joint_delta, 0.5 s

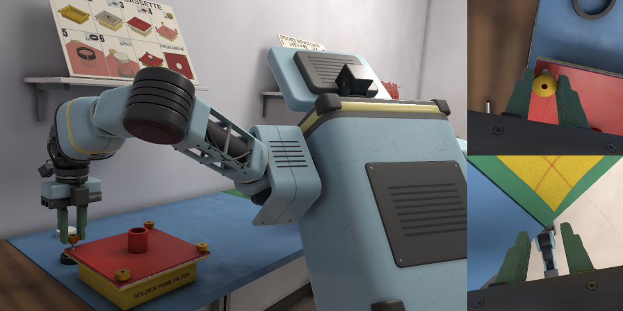R joints 132 51 -87 130 -80 94 -96, 397 -199 91, 0 -1 -100, -9 -100 1, 35. L joints 80 133 -66 108 114 -72 5, 202 654 101, 0 1 -100, 46 -89 -1, 26. Torso joints 304. Base. Camera -659 612 410, 93 -34 -15, -34 -94 4

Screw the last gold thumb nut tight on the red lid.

L500497496500498505501494 B500500500
